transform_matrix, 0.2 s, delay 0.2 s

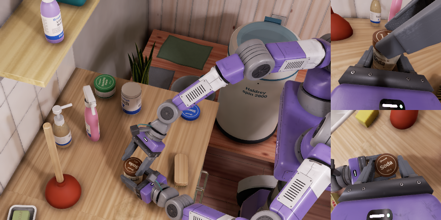R 599 240 95, 39 51 -77, 79 -61 0, 65. L 603 237 37, 82 -51 -24, -53 -85 0, 62. Camera 384 1017 1358, 10 -63 -77, -97 -22 5
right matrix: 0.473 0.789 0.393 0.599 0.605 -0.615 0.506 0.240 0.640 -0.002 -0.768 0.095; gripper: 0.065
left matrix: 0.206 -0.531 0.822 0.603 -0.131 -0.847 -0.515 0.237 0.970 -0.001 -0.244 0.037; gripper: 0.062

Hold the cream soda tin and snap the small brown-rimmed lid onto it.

right matrix: 0.473 0.789 0.393 0.600 0.605 -0.615 0.506 0.240 0.641 -0.002 -0.768 0.077; gripper: 0.052
left matrix: 0.208 -0.532 0.821 0.603 -0.130 -0.847 -0.516 0.237 0.970 0.001 -0.245 0.037; gripper: 0.050
